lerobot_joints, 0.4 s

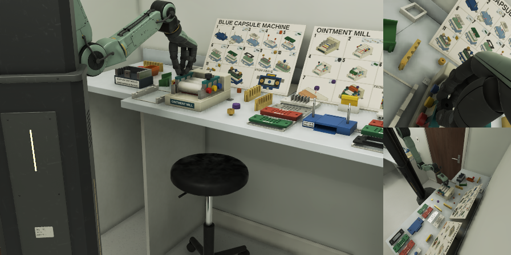R joints 47 13 103 4 -79 -5, 492 -396 124, 0 1 -100, 75 -66 0, 13, tips 19 40 148, 32 71 150, 7 73 149, -14 50 70. Torso joints 775. Base. Camera -1243 -311 533, 93 -7 -35, -7 -100 -1
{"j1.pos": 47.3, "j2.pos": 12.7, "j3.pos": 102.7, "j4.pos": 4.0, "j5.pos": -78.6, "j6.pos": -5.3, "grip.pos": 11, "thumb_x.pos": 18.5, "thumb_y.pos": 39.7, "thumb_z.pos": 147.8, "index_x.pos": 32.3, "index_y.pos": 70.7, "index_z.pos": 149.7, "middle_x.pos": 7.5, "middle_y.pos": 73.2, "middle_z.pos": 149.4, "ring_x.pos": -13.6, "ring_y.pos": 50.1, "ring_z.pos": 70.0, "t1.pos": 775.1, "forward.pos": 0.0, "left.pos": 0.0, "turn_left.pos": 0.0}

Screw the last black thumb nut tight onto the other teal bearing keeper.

{"j1.pos": 38.4, "j2.pos": 13.7, "j3.pos": 101.4, "j4.pos": -20.2, "j5.pos": -84.0, "j6.pos": 31.2, "grip.pos": 0, "thumb_x.pos": 23.0, "thumb_y.pos": 67.0, "thumb_z.pos": 137.6, "index_x.pos": 28.5, "index_y.pos": 55.4, "index_z.pos": 143.7, "middle_x.pos": 7.0, "middle_y.pos": 59.2, "middle_z.pos": 143.3, "ring_x.pos": -13.7, "ring_y.pos": 51.6, "ring_z.pos": 67.0, "t1.pos": 775.1, "forward.pos": -0.1, "left.pos": 0.0, "turn_left.pos": 0.0}
